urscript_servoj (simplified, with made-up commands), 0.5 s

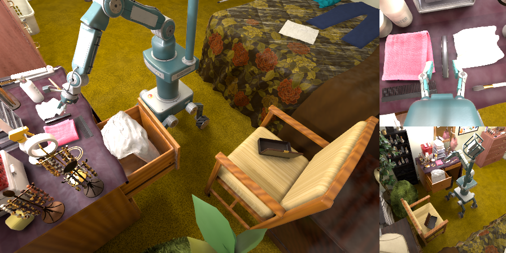R joints -7 49 93 -114 13 -53, 705 43 815, 69 -13 -71, -18 -98 0, 38. Base. Camera 677 899 1583, -43 -39 -81, -74 67 7
servoj([-0.1226, 0.8585, 1.6204, -1.9881, 0.2303, -0.9253])
rq_move(117)
set_base([0.000, 0.000, 0.0000])

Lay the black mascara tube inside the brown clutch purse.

servoj([-0.0994, 0.9908, 1.4995, -2.0818, 0.2217, -0.8482])
